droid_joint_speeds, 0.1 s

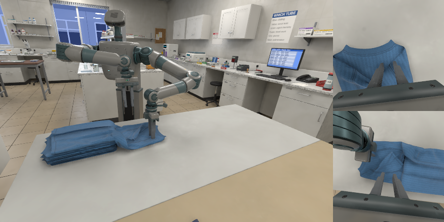R joints 94 -12 -96 93 -96 80 -109, 470 241 197, 14 10 -98, 57 -82 0, 30. L joints 50 64 -70 114 -114 82 172, 499 397 17, 4 3 -100, 83 56 5, 34. Torso joints 748. Base. Camera 1359 625 555, -91 -15 -38, -18 98 4

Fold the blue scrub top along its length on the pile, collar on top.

[0.00, 0.00, 0.00, 0.00, 0.00, 0.00, 0.00, 0.77, -0.02, -0.01, 0.00, -0.02, -0.01, -0.02, 0.00, 0.73, 0.000, 0.000, 0.000, 0.00]
